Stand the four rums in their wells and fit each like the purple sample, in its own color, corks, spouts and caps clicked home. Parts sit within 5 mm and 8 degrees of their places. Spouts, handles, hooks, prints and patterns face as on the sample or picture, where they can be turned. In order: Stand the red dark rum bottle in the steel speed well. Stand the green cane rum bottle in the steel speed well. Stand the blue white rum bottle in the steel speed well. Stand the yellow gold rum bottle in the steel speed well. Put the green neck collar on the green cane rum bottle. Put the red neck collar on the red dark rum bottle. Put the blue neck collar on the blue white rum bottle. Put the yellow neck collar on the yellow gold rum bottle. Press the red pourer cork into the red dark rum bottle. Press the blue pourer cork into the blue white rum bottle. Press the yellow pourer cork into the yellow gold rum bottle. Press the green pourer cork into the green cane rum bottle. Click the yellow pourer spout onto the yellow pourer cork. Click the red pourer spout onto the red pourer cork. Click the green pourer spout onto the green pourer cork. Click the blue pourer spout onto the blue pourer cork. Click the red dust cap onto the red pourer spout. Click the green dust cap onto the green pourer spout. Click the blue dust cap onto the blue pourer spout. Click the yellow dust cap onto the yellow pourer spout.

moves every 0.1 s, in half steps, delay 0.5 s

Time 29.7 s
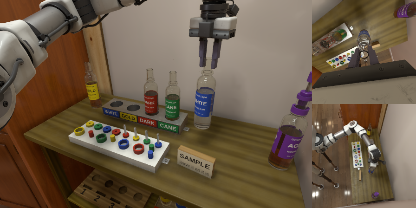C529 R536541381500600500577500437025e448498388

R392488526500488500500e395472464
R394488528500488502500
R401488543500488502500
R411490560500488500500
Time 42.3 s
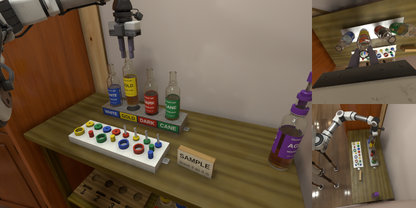C529 R472546431500600500592500460026e398503381

R500540500
R500524498
R500506498
hold
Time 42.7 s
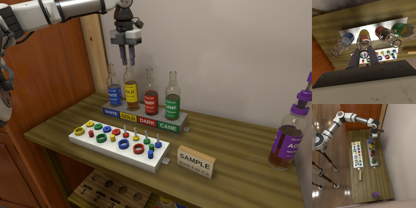C529 R472554431500600500592500460026e397506381

hold
R500504500500500500530
hold
hold
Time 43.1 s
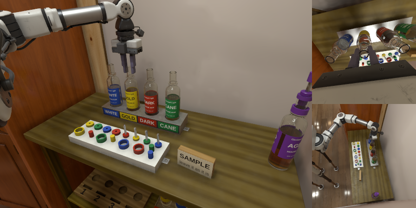C529 R472561431500600500592500460026e396510382

hold
hold
hold
hold
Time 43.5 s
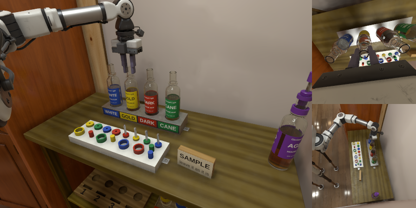C529 R472561431500600500592500460026e396510382

hold
hold
hold
R500484500
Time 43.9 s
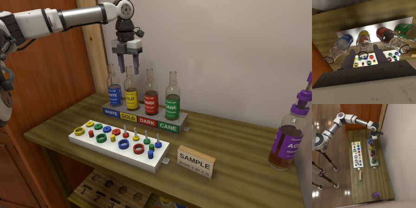C529 R472562431500600500592500460056e396510382

R498468498
R493452487
R487450472500502500500
R474474447500510500500
